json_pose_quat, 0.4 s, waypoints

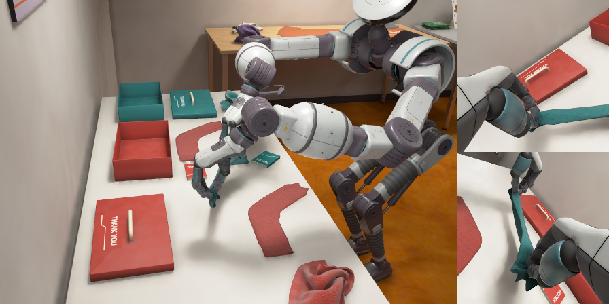R 828 230 150, 2 0 -100, 91 42 2, 0, tips 20 56 150, 28 67 154, 6 62 152. L 984 467 151, 1 0 -100, -99 13 -1, 0, tips 22 -53 151, 29 -70 155, 5 -66 153. Base. Camera 1267 1401 789, -29 -83 -47, -95 32 2
{"right": {"position": [0.828, 0.230, 0.150], "rotation": [0.010, 0.537, 0.844, 0.005], "gripper": 0.000, "thumb": [0.020, 0.056, 0.150], "index": [0.028, 0.067, 0.154], "middle": [0.006, 0.062, 0.152]}, "left": {"position": [0.984, 0.467, 0.151], "rotation": [0.004, -0.659, 0.752, -0.004], "gripper": 0.000, "thumb": [0.022, -0.053, 0.151], "index": [0.029, -0.070, 0.155], "middle": [0.005, -0.066, 0.153]}, "base": [0.000, 0.000, 0.000]}

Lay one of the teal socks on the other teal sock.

{"right": {"position": [0.796, 0.124, 0.183], "rotation": [0.007, 0.537, 0.844, 0.002], "thumb": [0.024, 0.076, 0.141], "index": [0.029, 0.048, 0.146], "middle": [0.007, 0.059, 0.150]}, "left": {"position": [0.951, 0.360, 0.184], "rotation": [0.003, -0.658, 0.753, -0.003], "thumb": [0.024, -0.075, 0.142], "index": [0.029, -0.052, 0.147], "middle": [0.006, -0.060, 0.150]}}
